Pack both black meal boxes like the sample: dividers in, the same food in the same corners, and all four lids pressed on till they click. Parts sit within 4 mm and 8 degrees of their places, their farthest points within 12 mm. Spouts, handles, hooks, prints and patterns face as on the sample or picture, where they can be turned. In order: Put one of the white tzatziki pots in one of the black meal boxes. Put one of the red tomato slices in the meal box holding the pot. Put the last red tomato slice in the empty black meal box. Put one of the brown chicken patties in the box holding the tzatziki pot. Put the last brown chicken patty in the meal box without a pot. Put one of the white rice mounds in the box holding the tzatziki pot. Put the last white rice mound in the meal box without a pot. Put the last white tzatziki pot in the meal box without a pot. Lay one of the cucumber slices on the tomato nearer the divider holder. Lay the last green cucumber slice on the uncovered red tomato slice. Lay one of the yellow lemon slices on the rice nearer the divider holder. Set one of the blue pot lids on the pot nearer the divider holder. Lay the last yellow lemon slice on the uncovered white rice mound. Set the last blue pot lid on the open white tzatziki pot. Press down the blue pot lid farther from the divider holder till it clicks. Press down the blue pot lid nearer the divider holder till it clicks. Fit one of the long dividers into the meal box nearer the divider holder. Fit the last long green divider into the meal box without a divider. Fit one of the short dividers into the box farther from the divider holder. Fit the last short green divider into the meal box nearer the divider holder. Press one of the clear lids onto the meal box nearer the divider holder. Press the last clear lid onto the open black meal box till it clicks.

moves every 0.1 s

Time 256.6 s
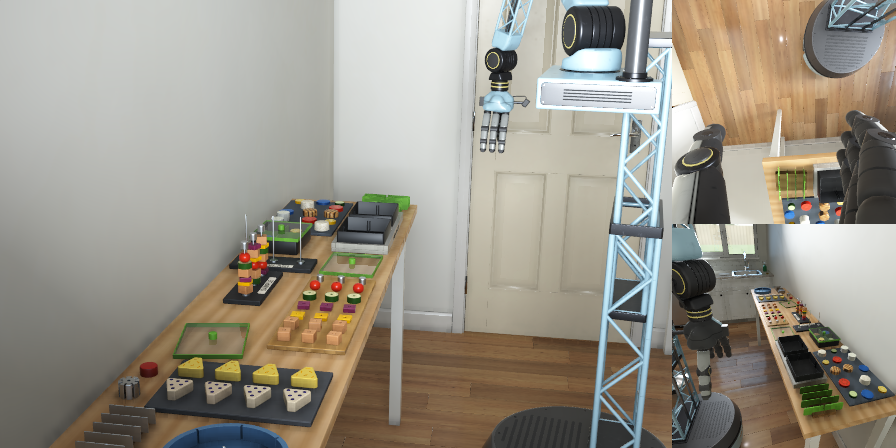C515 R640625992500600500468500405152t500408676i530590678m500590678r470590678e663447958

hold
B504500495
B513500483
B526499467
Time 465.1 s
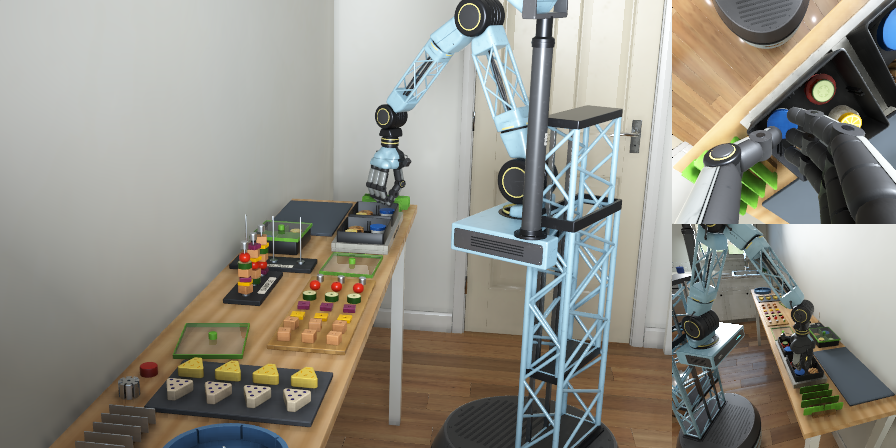C515 R547669971497600498418497443004t500485675i530512678m500512678r470513678e609517918

R501499510500497501500t500498500i500503500m500503500r500502500
R501499522499492501500
R501499536498487502500m500502500r500502500
R500499547498483502500e496512529
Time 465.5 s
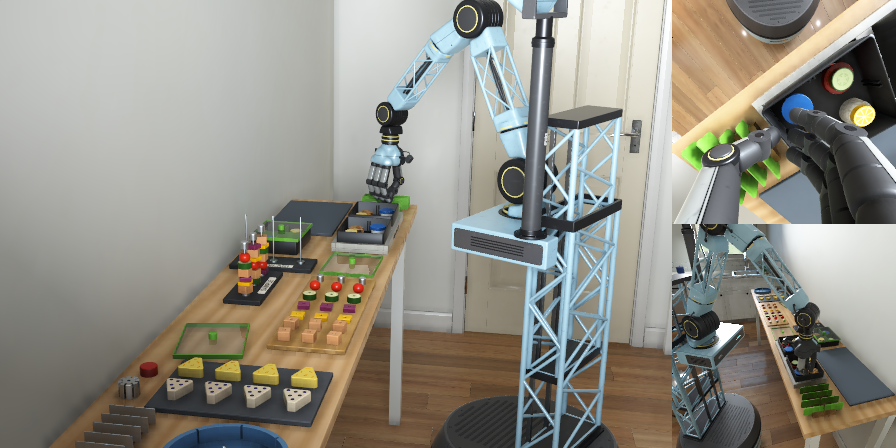C515 R547668982496600496427494432008t500483676i530515678m500515678r470514678e609519924

R500498555498480502500
R500498559498478502500
R501498561497478503500
R501499560497478503500
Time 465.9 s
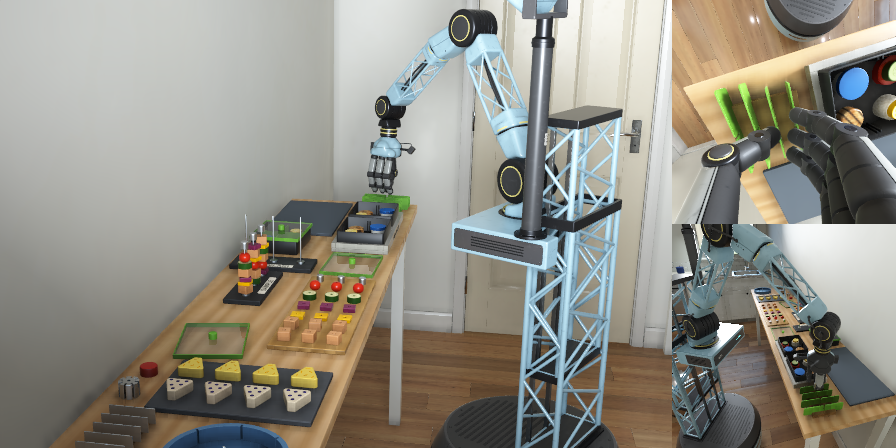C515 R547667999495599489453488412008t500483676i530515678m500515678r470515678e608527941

R501501555498480502500
R500504548498483501500
R500509532499488501500
R500514516500494501500
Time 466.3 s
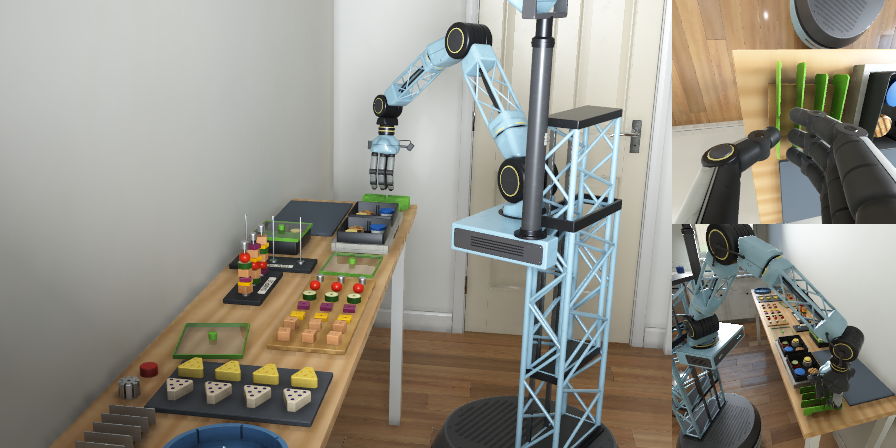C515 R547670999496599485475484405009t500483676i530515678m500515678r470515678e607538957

R500509505501498500500
hold
hold
R500500499
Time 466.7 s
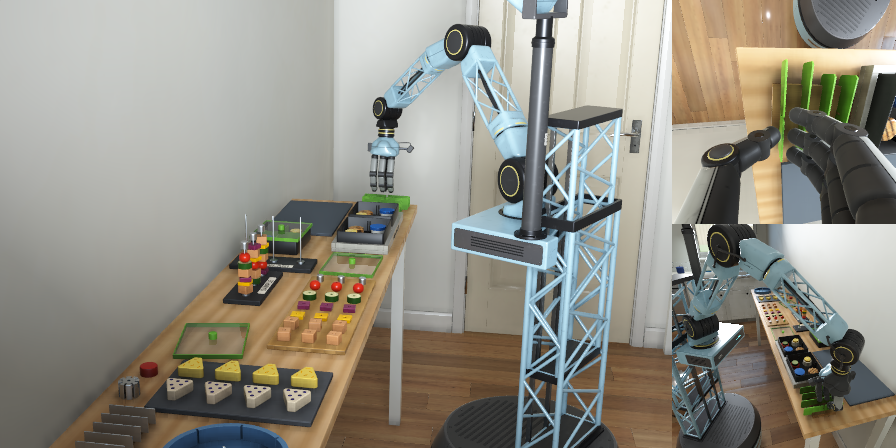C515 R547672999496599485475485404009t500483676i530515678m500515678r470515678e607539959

hold
hold
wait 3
R500508498
R500516496
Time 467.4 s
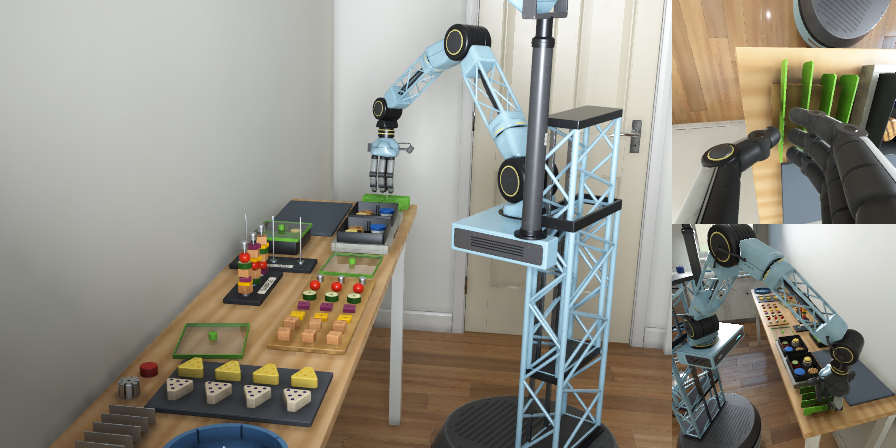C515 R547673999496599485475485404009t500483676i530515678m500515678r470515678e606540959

R500517497
R501512499
R501506500
hold
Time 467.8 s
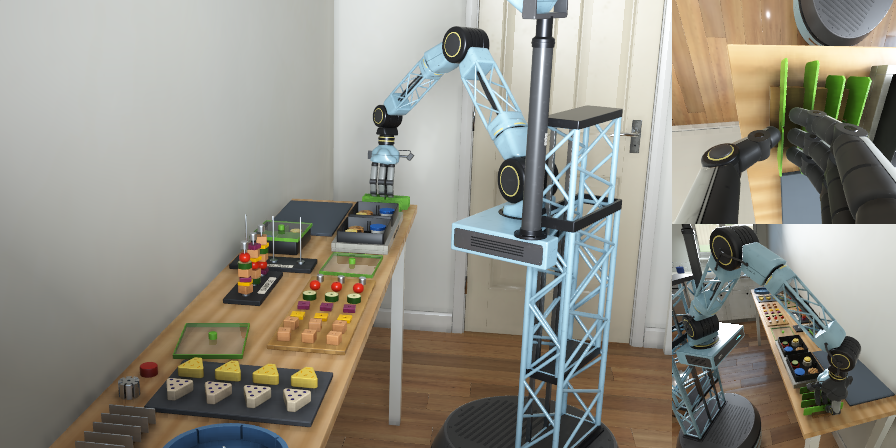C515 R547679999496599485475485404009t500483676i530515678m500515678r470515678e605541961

hold
hold
Rt500503500i500496500m500497500r500497500
Rt500504500i500494500m500495500r500496500
Rt500504500m500495500r500496500
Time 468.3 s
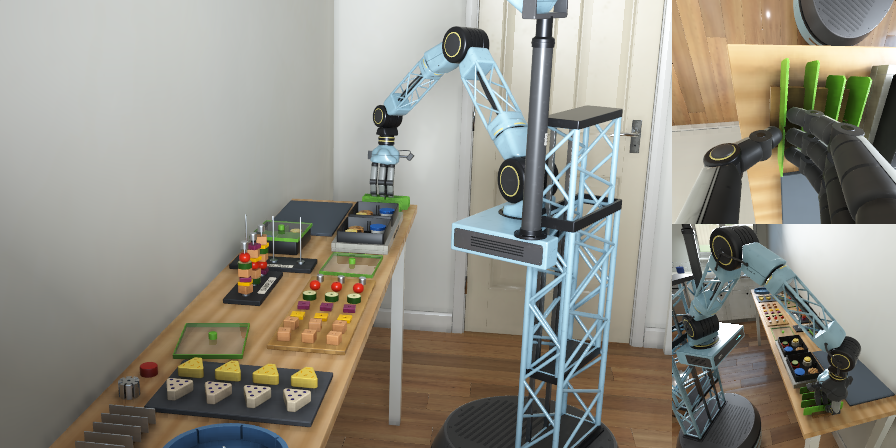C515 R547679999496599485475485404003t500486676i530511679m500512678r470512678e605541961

Rt500504500i500494499m500495500r500495500
Rt500499500m500495500r500495500
Rt500506498m500497499r500498499
Rt500520490i500490495m500491495r500492495
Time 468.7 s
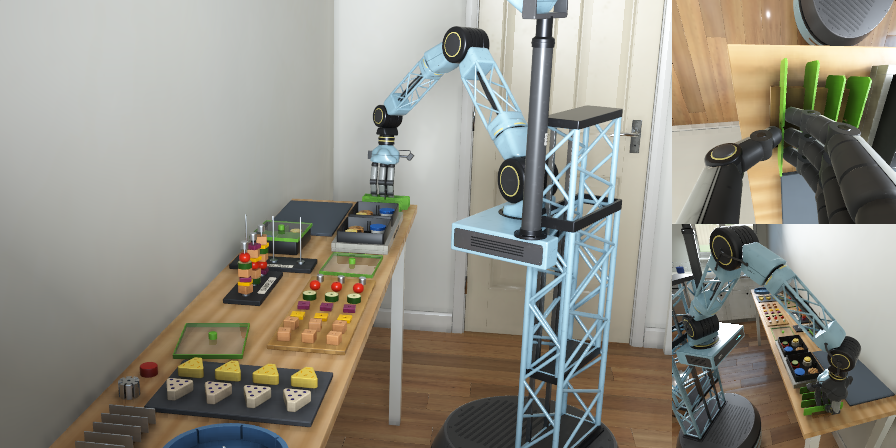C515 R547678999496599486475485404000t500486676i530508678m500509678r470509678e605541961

Rt500532481i500484492m500485492r500486492
Rt500534479i500482491m500483491r500483492
Ri500482491m500482491
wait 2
R500490500
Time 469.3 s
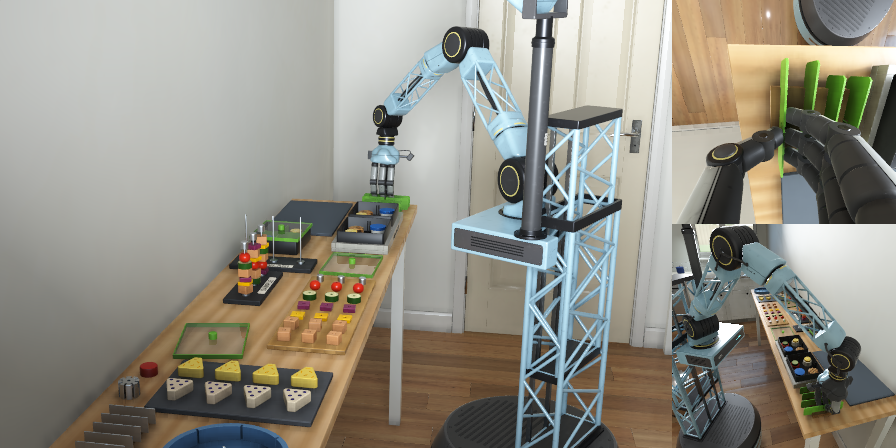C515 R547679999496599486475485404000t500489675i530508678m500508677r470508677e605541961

R500479499
R499464496500502500500
R498456491500506500500
R495466474500518500500e503475467
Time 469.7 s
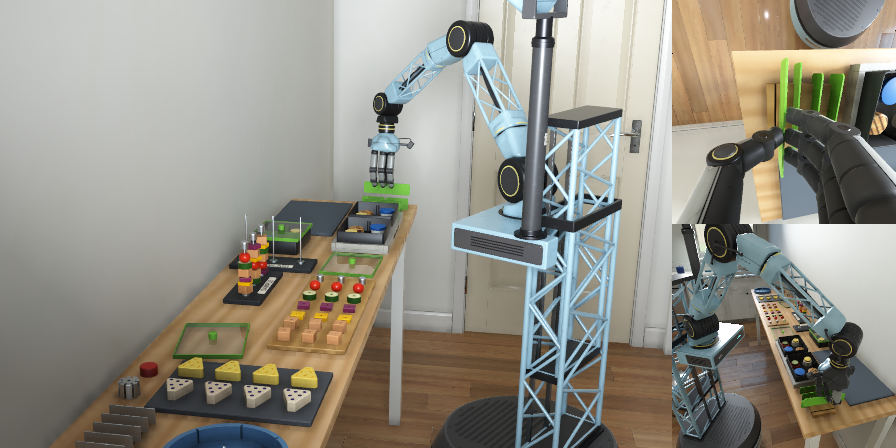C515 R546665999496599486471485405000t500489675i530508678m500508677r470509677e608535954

R492483457499531500500e500474460
R491495449499537500500e500475458
R492499449499537500500
R491500449499536500500
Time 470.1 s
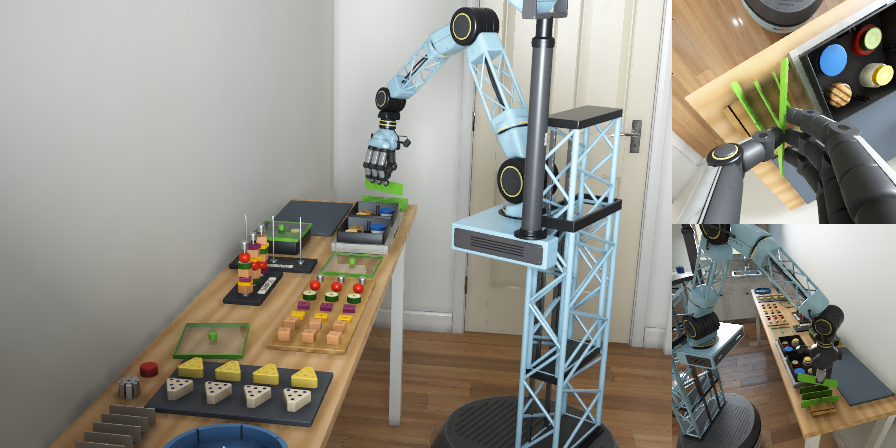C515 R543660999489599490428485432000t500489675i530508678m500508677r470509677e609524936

R490500450499536500500
R492500452500535500500
R492500454500533500500
R492500456499531500500
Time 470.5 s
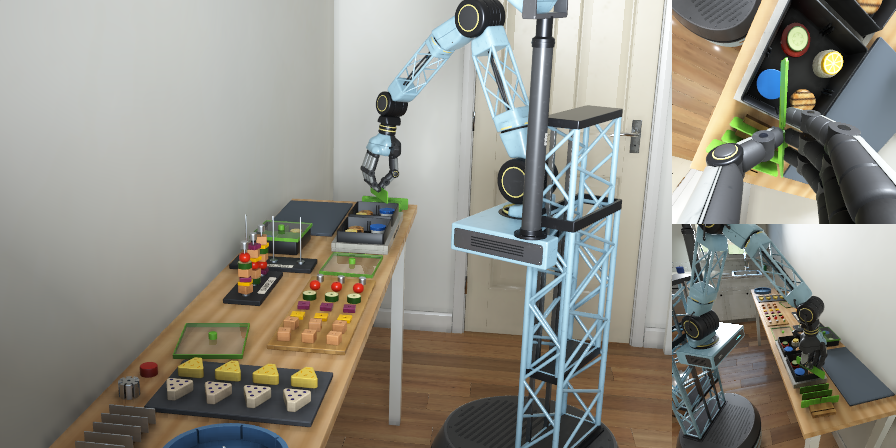C515 R539661982485599497404485477000t500489675i530508678m500508677r470509677e610517920

R492501459499530500500
R494503465499526500500
R495507474499519500500
R497508485499511500500
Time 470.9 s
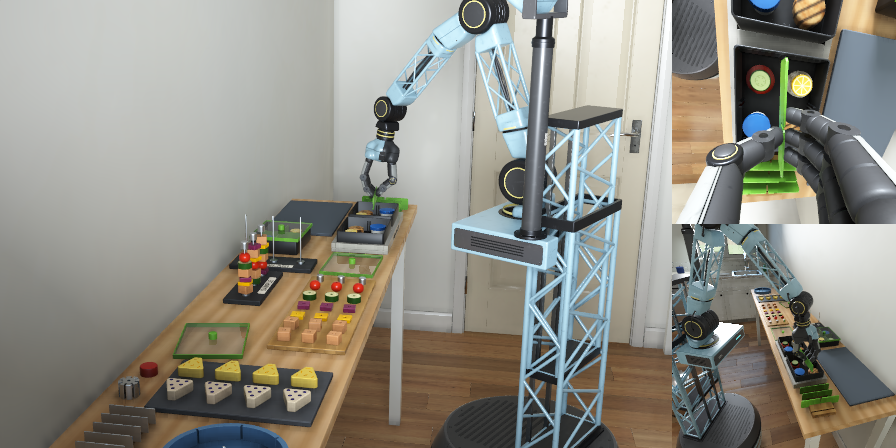C515 R536662967485599502402485515000t500489675i530508678m500508677r470509677e610514910

hold
R500500499
R500500500500500500500
R500500500
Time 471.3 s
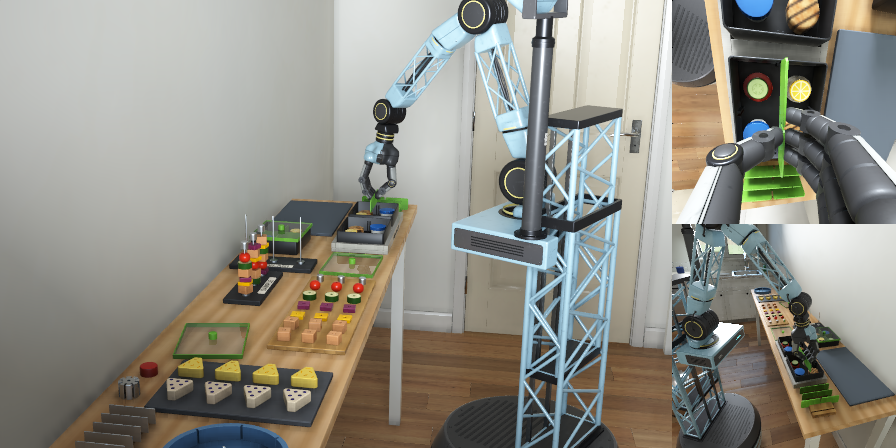C515 R536663965485599502403485519000t500489675i530508678m500508677r470509677e609514909

hold
hold
hold
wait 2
R501504501500501500500
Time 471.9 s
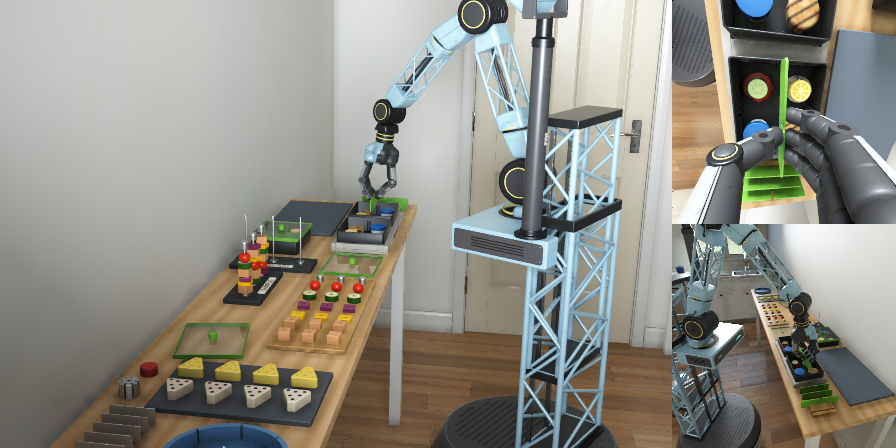C515 R536663966485599503403485519000t500489675i530508678m500508677r470509677e609514909

R501507501
R500508501
R500506501
R501506500
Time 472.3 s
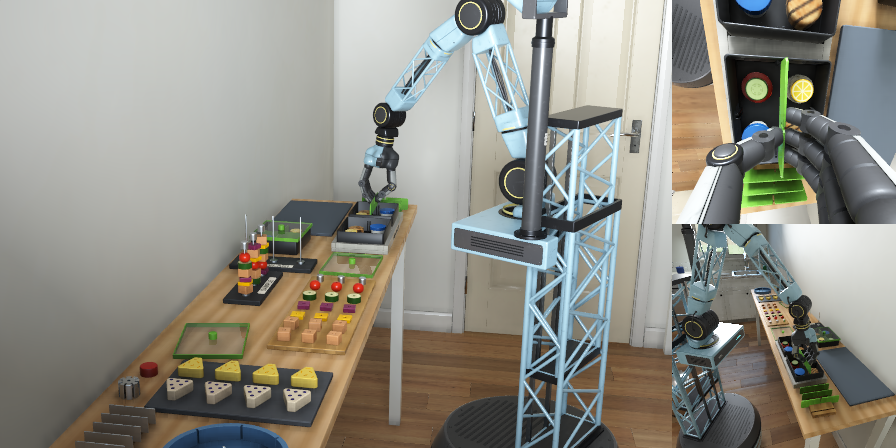C515 R536666966485599503403485520000t500489675i530508678m500508677r470509677e608515910

R501507500
R500508501
R500507501
hold
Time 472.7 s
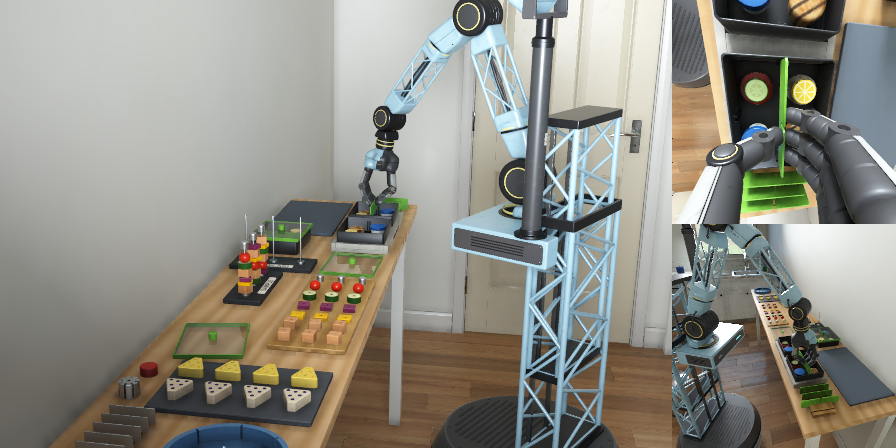C515 R536669966485599503403485520000t500489675i530508677m500508677r470509677e606516912

hold
hold
R500504500
R500508500
R500509500
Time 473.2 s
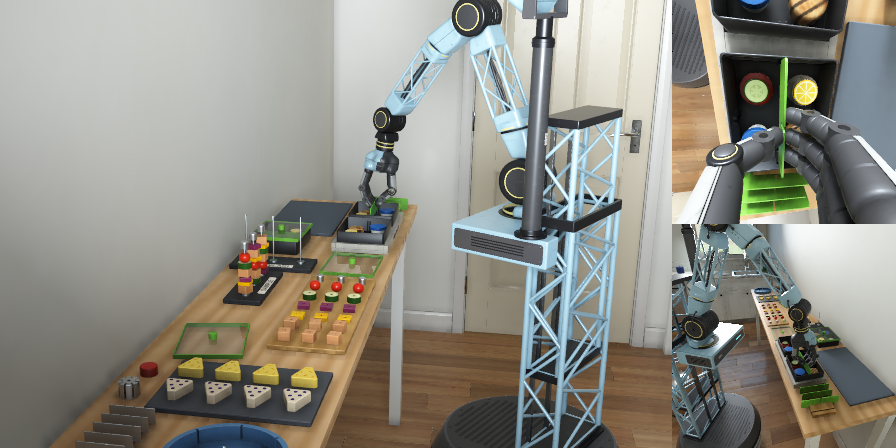C515 R536670966485599503403485520000t500489675i530508677m500508677r470509677e605516912

R500508501
R500505501
hold
hold
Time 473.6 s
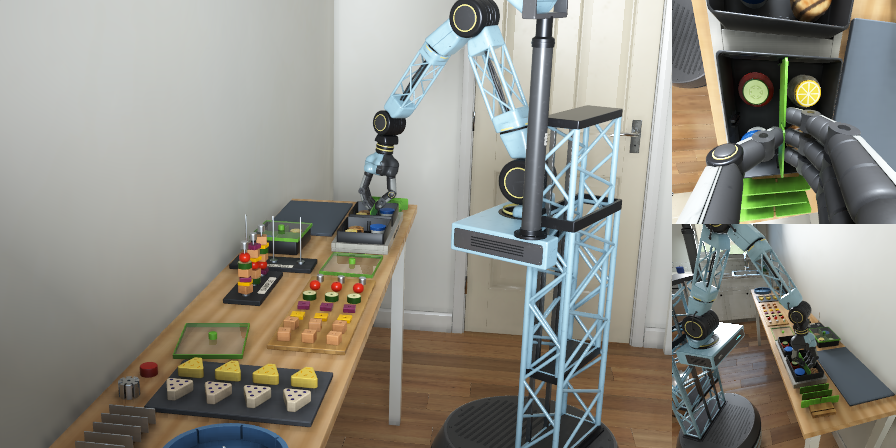C515 R536673966485599503403485520000t500489675i530508677m500508677r470509677e604517913

hold
R500501500t500517492i500491496m500491496r500491496
Rt500501500i500499500m500499500r500499500
Rt500499500i500501500m500501500r500501500
hold
Rt500500499i500500499m500500499r500501499
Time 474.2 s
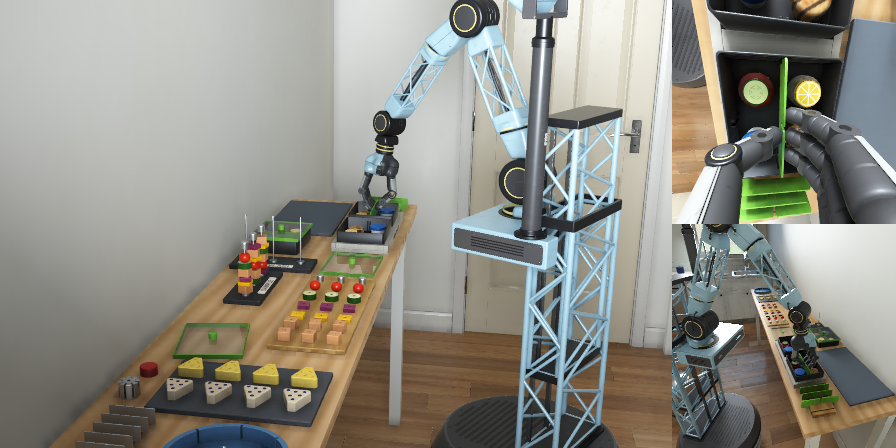C515 R536673966485599503403485520000t500486675i530510678m500510678r470511677e604517913

Rt500499500i500501500m500501500r500501500
Rt500498500i500502500m500502500r500502500
Ri500502500m500502500
Rt500498499
Rt500499500i500502500m500502500r500501500
Ri500503500m500502500r500502500
Rt500499501m500502500
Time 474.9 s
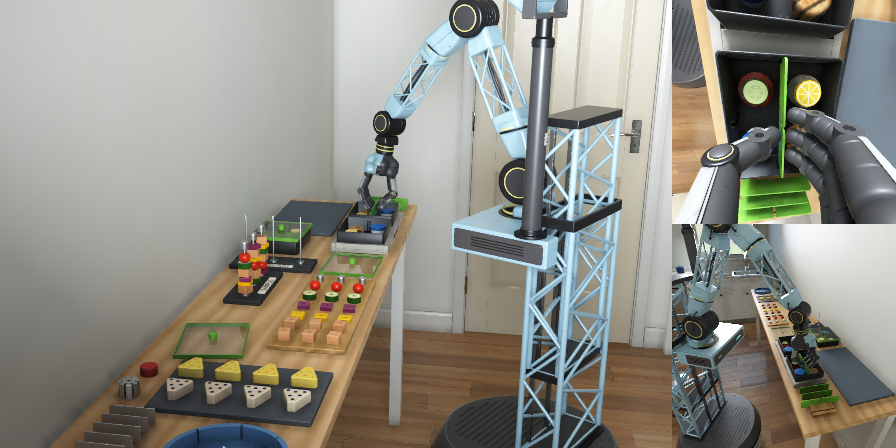C515 R536673966485599503403485520006t500484675i530513678m500513678r470514677e604517914

Rr500502501
hold
Ri500501500
R500495500
R500488500
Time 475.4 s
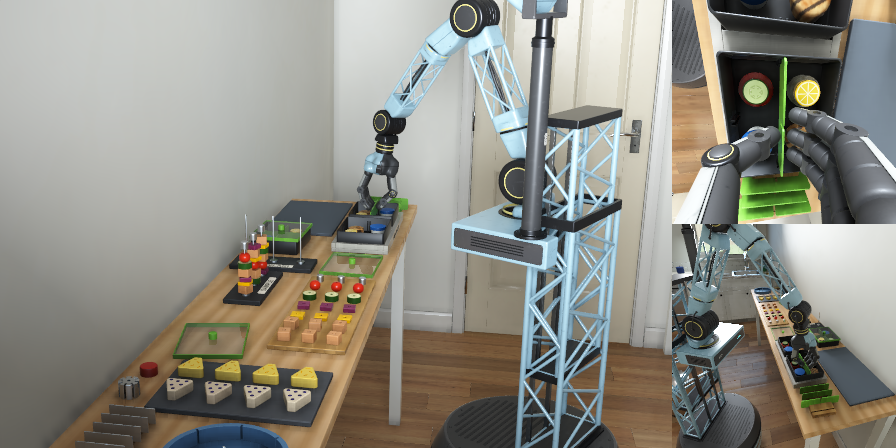C515 R536671966485599503403485520008t500483676i530515678m500514678r470515678e604517913

R504486499500500498500m500501500
R510491498499499493500
R510500498498499491500
R506509499499499494500
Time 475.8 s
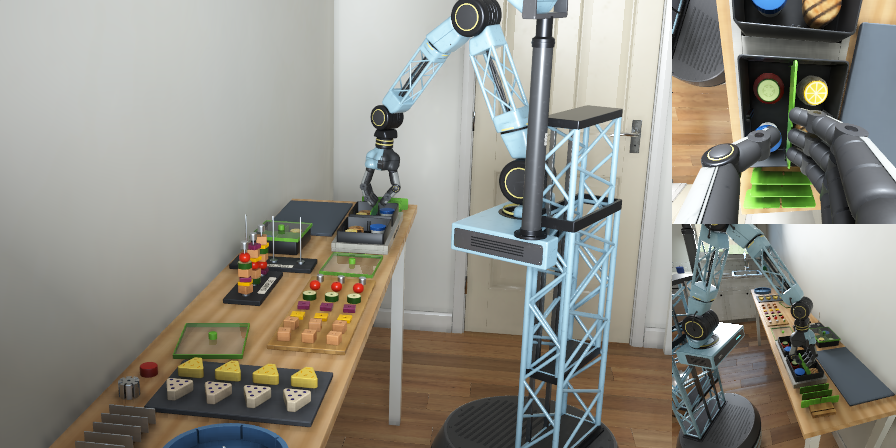C515 R540669965494600501402494519009t500483676i530515678m500515678r470515678e605516911

R502513500
R501512500
R501510500m500499500
Ri500499500
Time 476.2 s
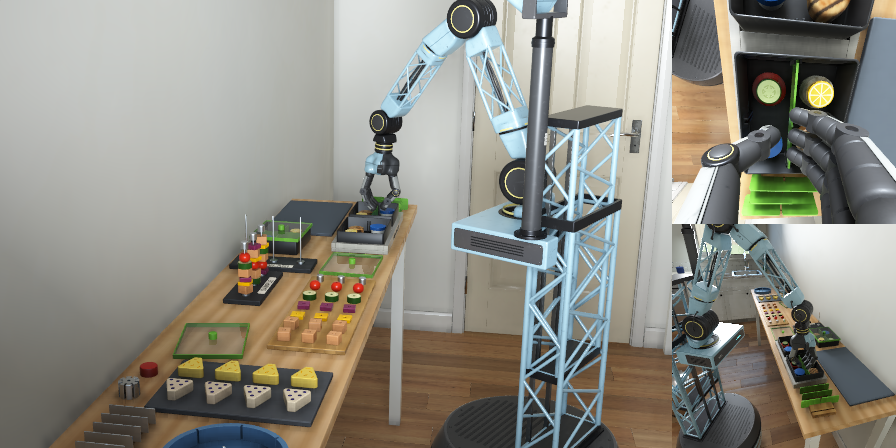C515 R540672965494600501402494518009t500483676i530516678m500516678r470515678e602518912

Rr500499500
hold
hold
R501493500i500499501m500499501
R502483504499497499500
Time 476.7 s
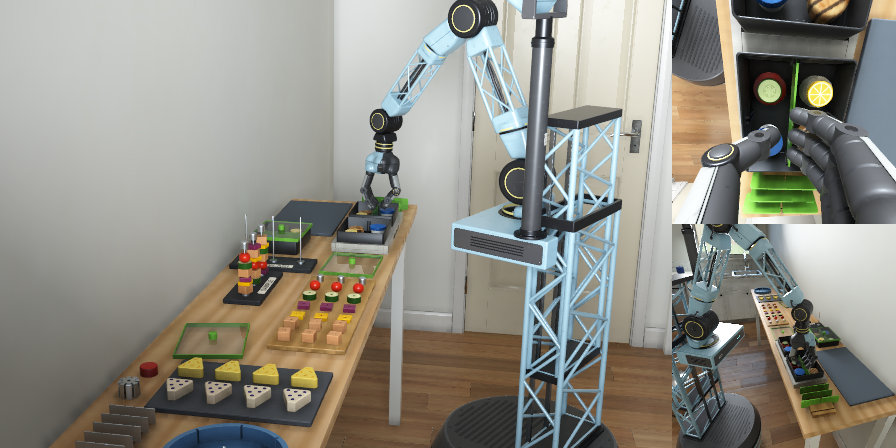C515 R540670965494600501402494518009t500483676i530515678m500515678r470515678e603517912

R502483517500486500500m500499500
R503491530500475501500
R504498537500470502500i500500499
R504499538500469502500
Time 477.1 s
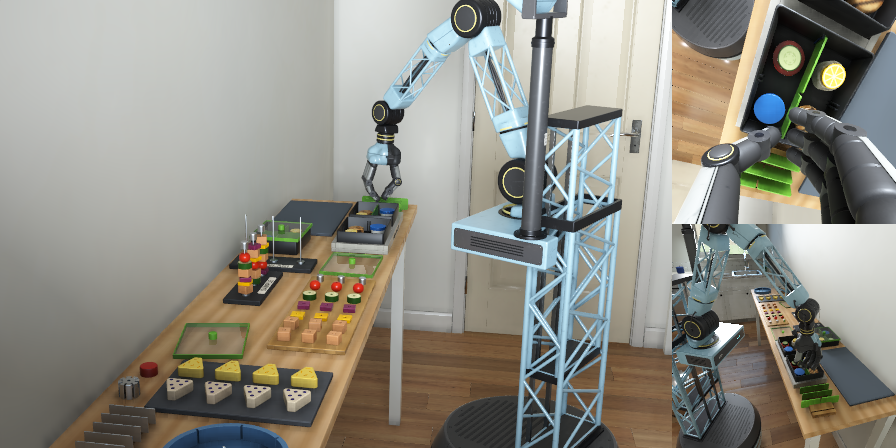C515 R541667978493600498402492481008t500483676i530514678m500515678r470515678e606518918

R504500538500468502500
R504501539499467502500e501511530
R504501540499466502500
R504500542499465502500
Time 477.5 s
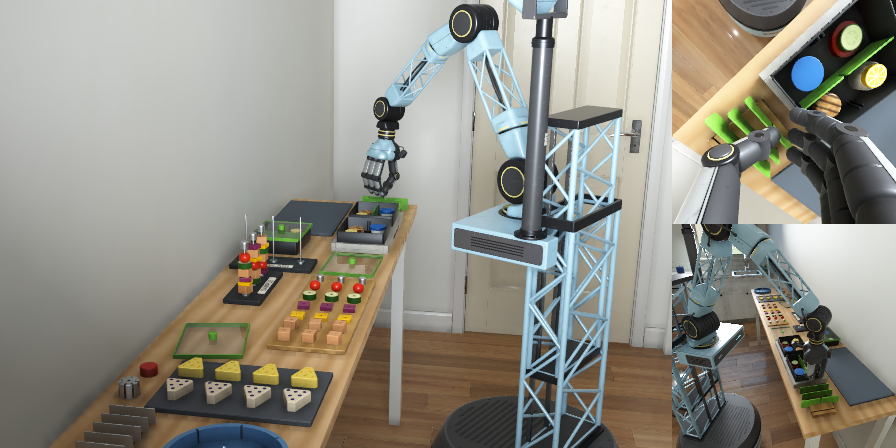C515 R543667995492599493424489436008t500483676i530515678m500515678r470515678e607523932

R504500544499464502500
R504501544499464502500
R504503541499466502500
R503509530499474501500
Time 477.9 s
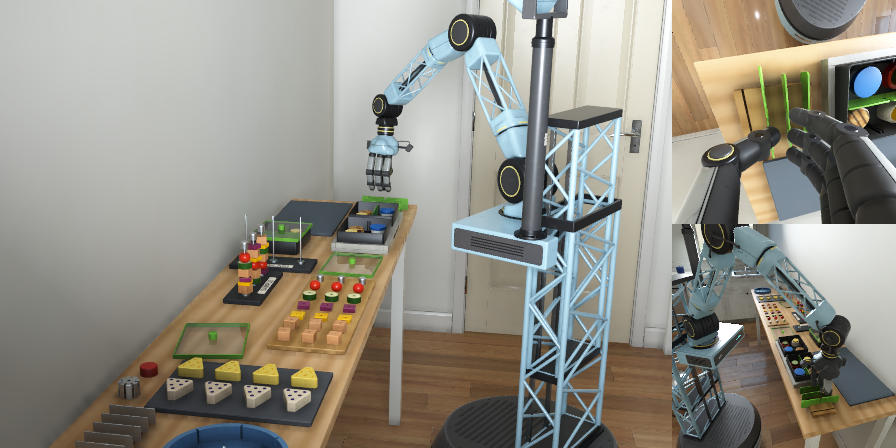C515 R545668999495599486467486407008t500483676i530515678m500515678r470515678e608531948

R501516517499485500500
R500513507500494500500
hold
hold
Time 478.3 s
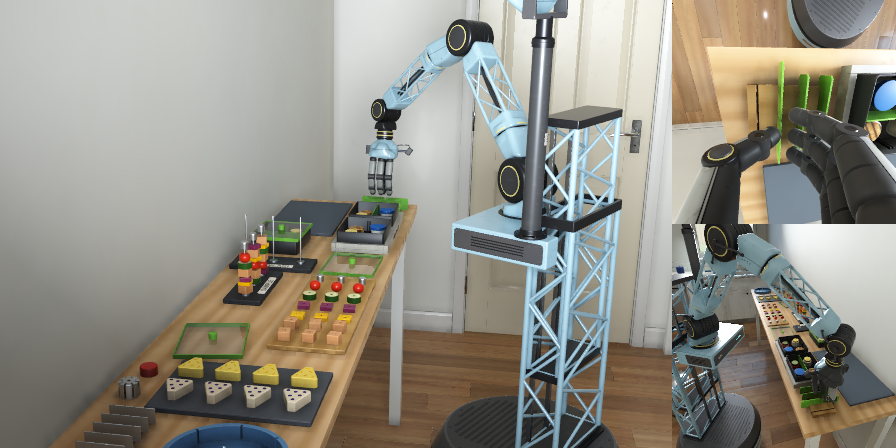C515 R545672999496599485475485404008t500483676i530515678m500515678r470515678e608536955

hold
hold
hold
hold
R499508500500499500500
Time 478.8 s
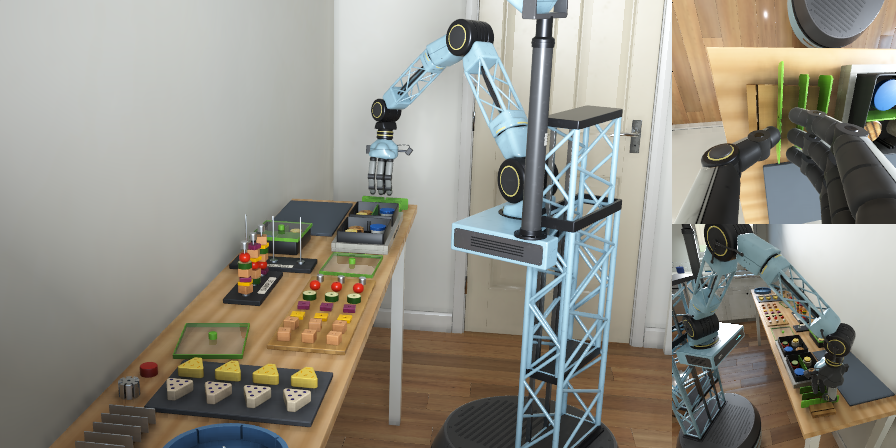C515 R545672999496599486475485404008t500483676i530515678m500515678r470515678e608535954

R498516500
R498517500
R499513500
R501506500
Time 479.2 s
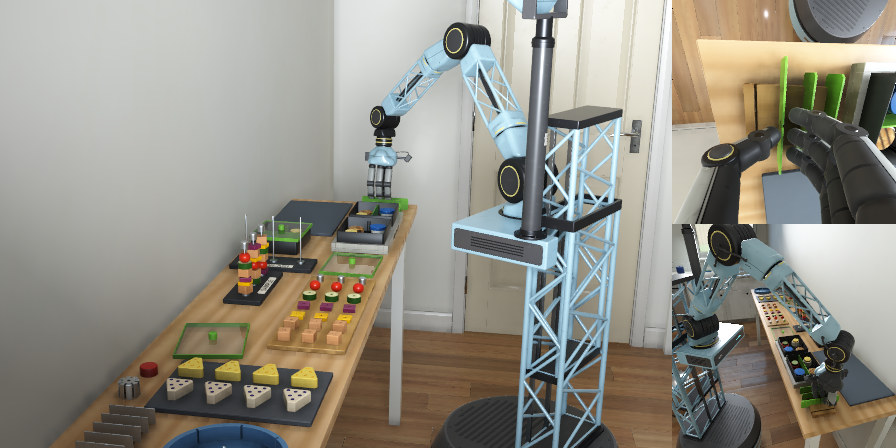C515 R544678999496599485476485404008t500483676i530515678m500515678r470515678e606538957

R501502499
R500500499
hold
hold
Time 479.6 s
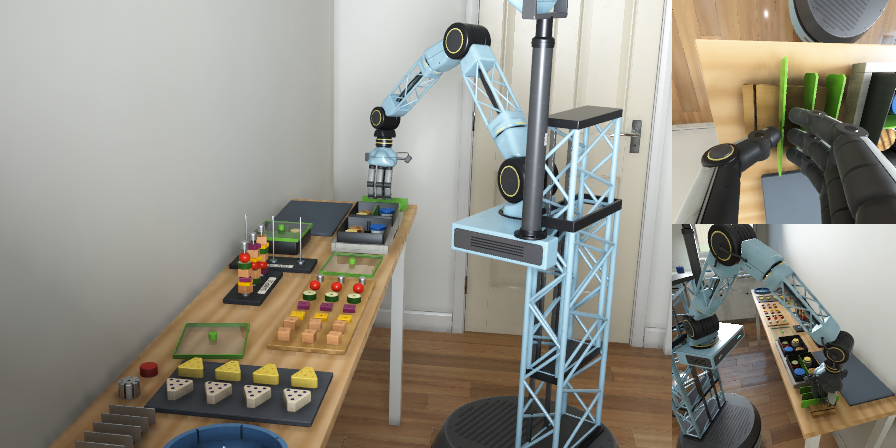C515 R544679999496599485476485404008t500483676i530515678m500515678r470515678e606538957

Rt500503500i500497500m500496500r500496500
Rt500504500i500496500m500494500r500495500
Rt500504500i500496500r500495500
Rt500504500i500496500m500495500r500495500
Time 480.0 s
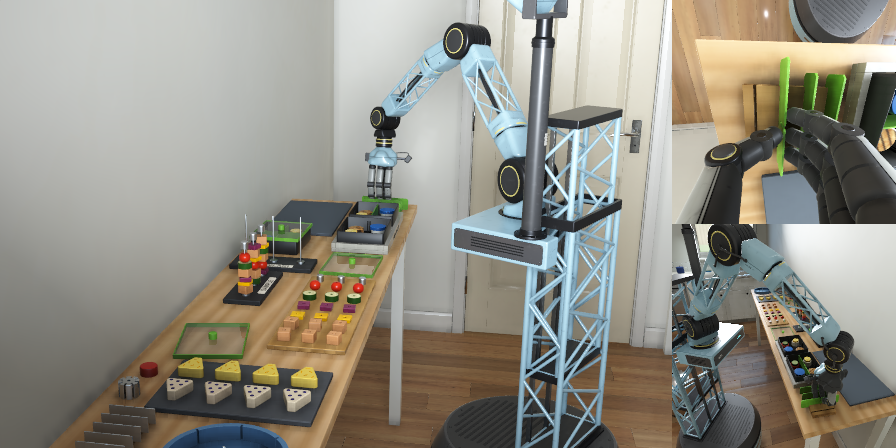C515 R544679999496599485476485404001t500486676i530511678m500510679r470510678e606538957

Rt500499500i500496500m500499499
Rt500506497i500498499m500496498r500497498
Rt500520490i500492496m500489495r500490495
Rt500532482i500486493m500483492r500484492
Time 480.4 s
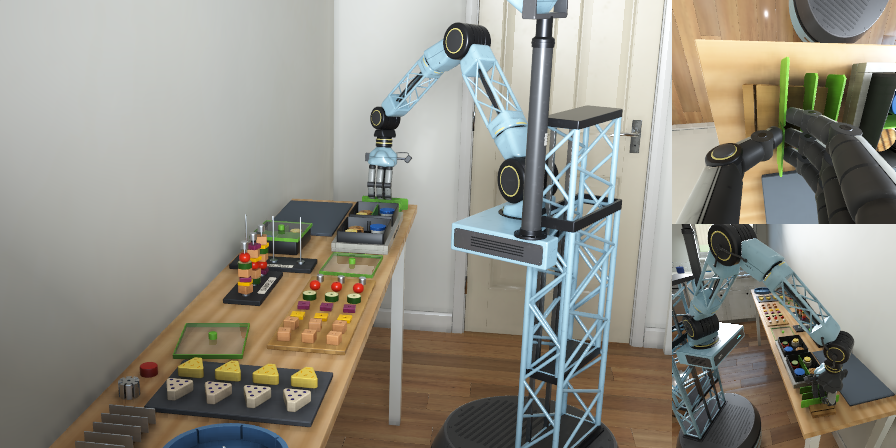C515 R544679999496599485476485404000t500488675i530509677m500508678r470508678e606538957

Rt500534479i500483492m500481491r500482491
R500494500
R500485500t500532480
R500471498500501500500
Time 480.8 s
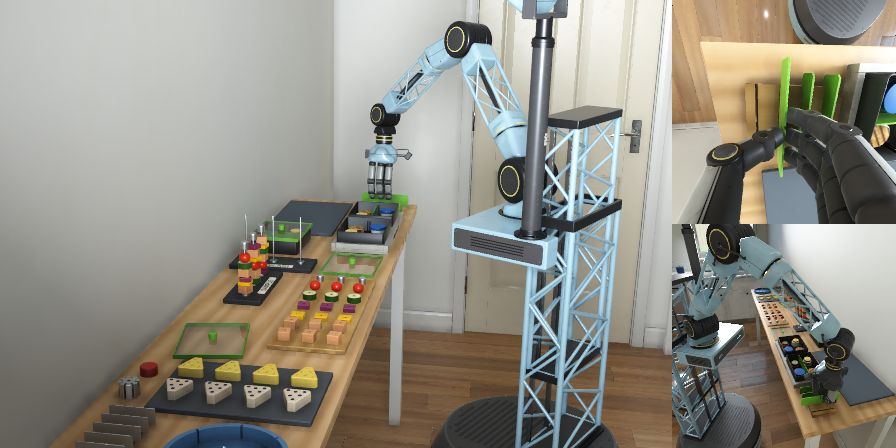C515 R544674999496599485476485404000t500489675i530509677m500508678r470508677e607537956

R499457494500502500500
R497459479500508500500
R493475458500518500500e502474460
R489490442500525500500
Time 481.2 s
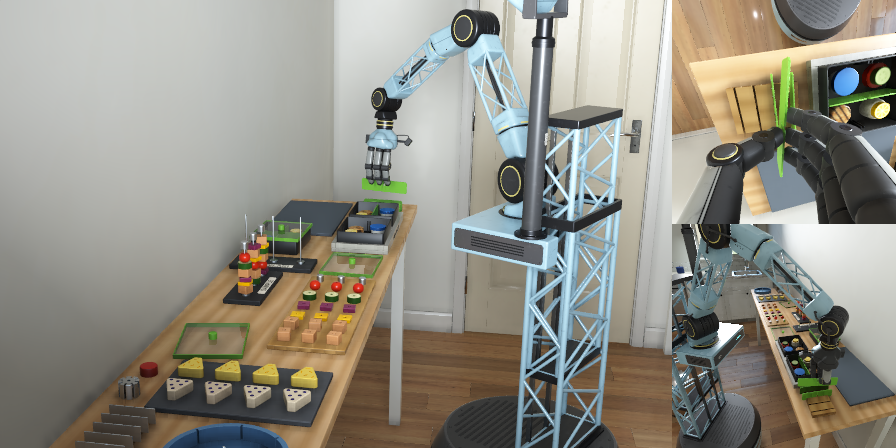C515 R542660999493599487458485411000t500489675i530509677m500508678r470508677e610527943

R488497436499527499500
R489499437499527500500
R489500438499526500500
R489500436499526500500
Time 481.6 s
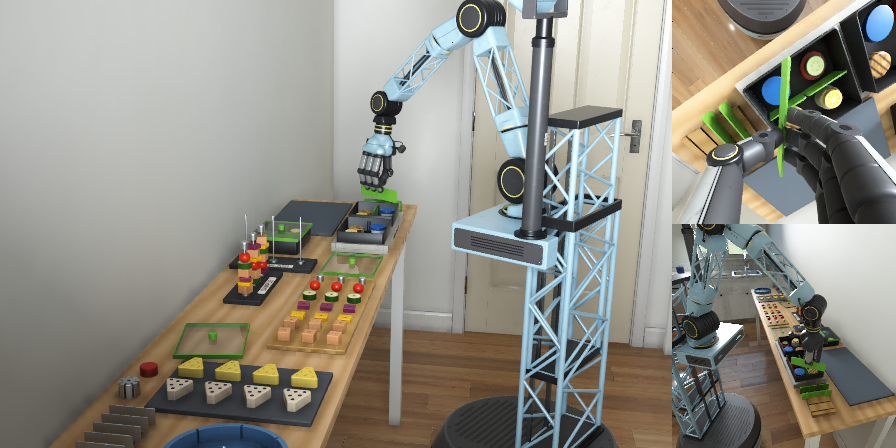C515 R537660976489599491426485435000t500489675i530509677m500508678r470508677e611518925

R489501436499527500500
R489500438499527500500
R489500440499526500500
R489500443499524500500
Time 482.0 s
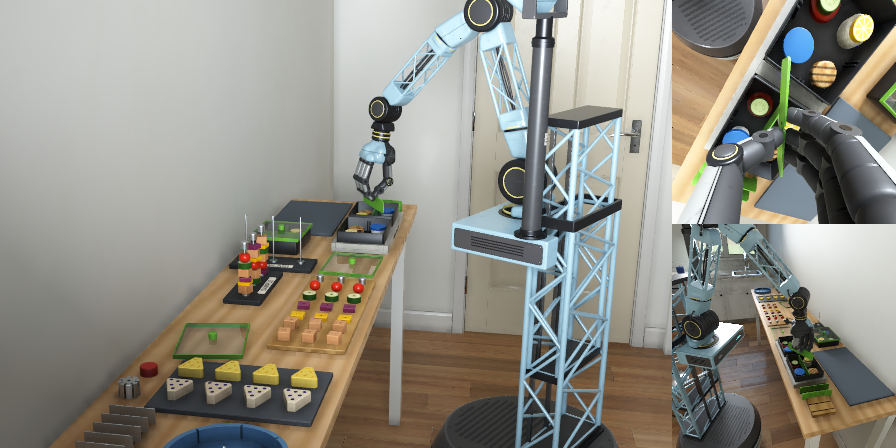C515 R532660949486599496406485469000t500489675i530509677m500508678r470508677e613513909

R490500446499523500500
R491500449499522500500
R492501451499521500500
R492501453499520500500
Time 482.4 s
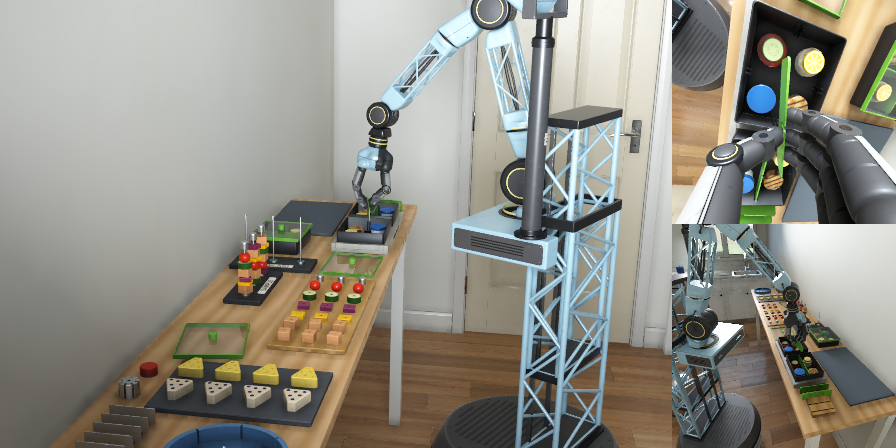C515 R529661927485599500401485501000t500489675i530509677m500508678r470508677e616511898

R492502459499517500500
R494506470500512500500
R496508483500508500500
R499505493
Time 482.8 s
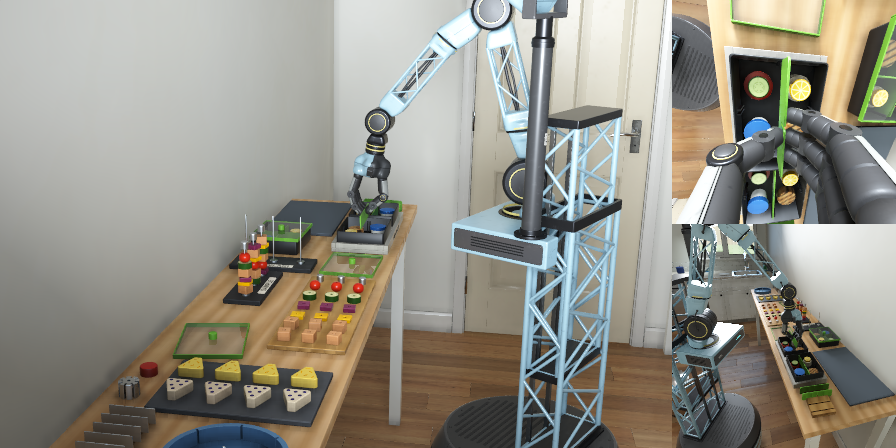C515 R526663915486599503403485518000t500489675i530509677m500508678r470508677e614511893

hold
hold
hold
hold
hold
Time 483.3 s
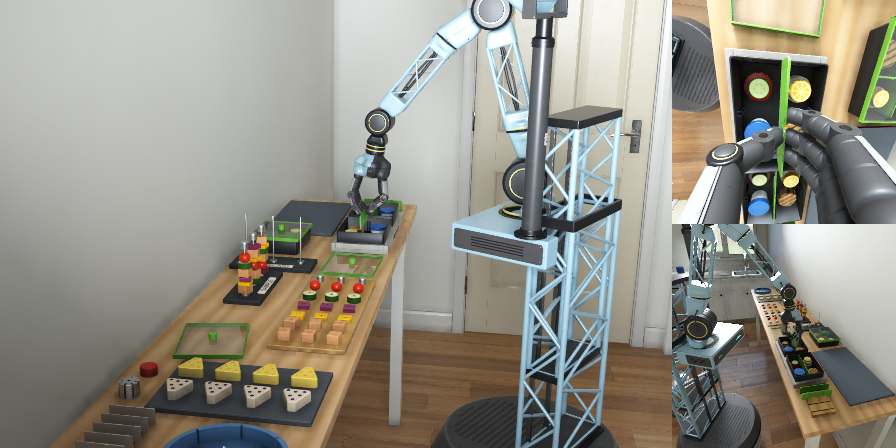C515 R527663915486599503403485518000t500489675i530509677m500508678r470508677e614511893

hold
R501503501500500503500
R502506502500500504500
R502507502500500503500
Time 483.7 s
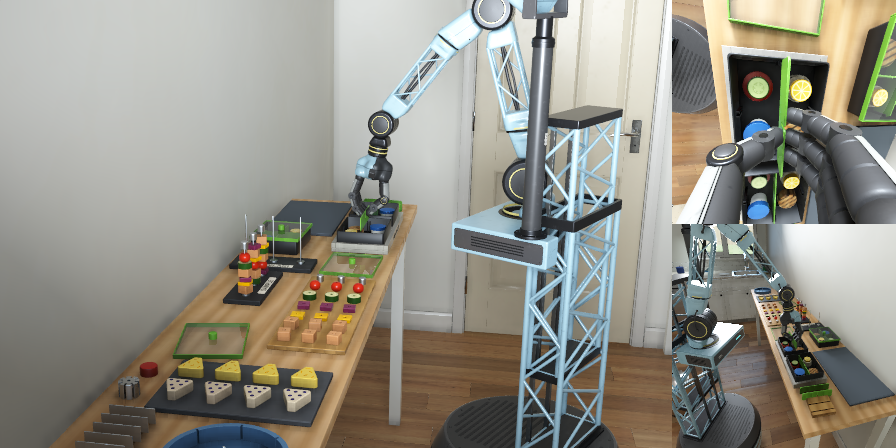C515 R527665916482598503403482518000t500489675i530509677m500508678r470508677e614511894

R500507501
R500507500
R501506500
R501506500
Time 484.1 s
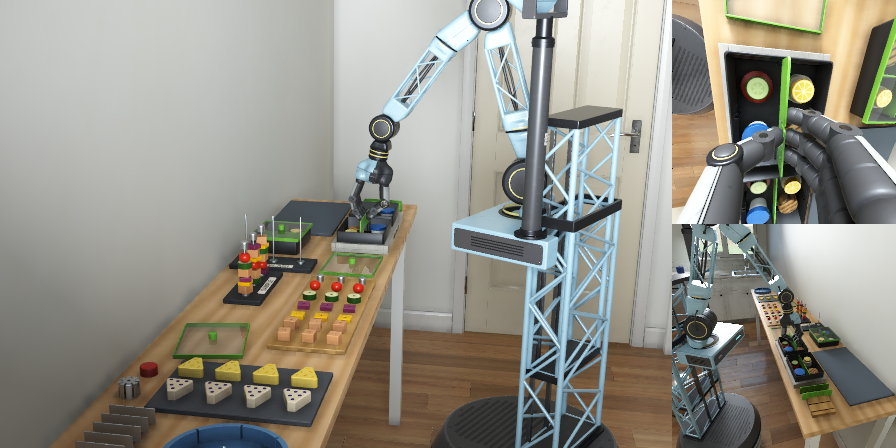C515 R527668916481598503403481518000t500489675i530509677m500508678r470508677e613511895

R500507500
hold
hold
hold
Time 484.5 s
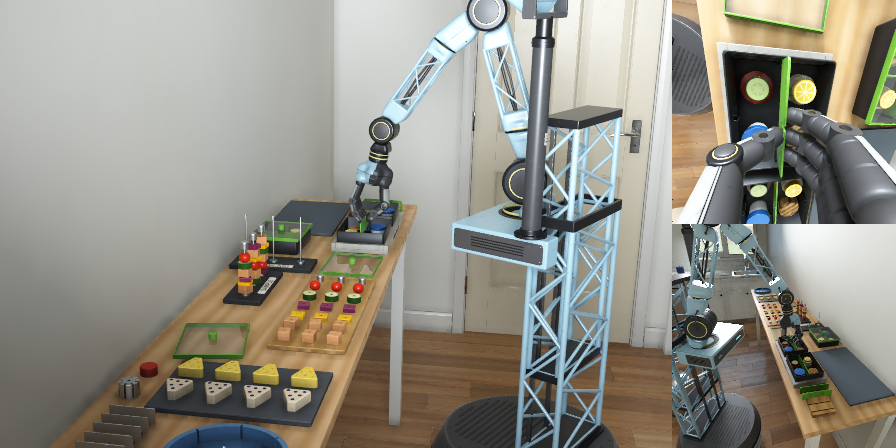C515 R527669916482598503403481518000t500489675i530509677m500508678r470508677e611512895

R500504500
R500508500
R500509501
R500508501
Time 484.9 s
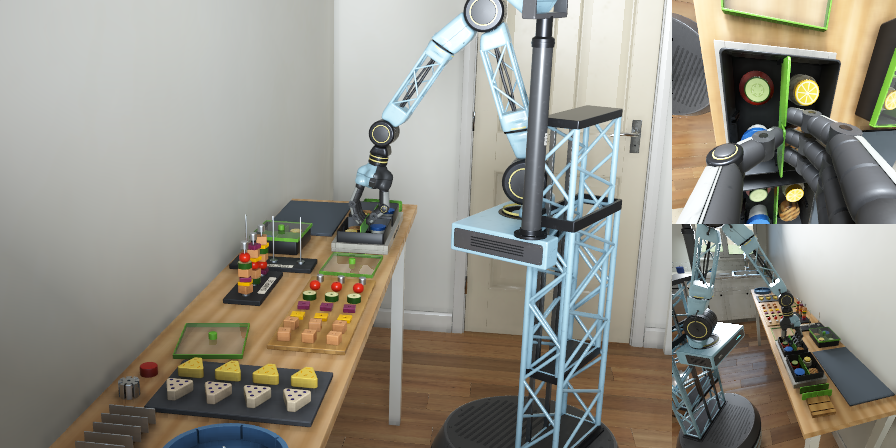C515 R527672916482598503403481518000t500489675i530509677m500508678r470508677e609512896

R500505500
R500503500
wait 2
Rt500524487i500487494m500485494r500486494
Rt500509496i500495498m500495498r500495498
Rt500499500i500501500m500501500r500501500
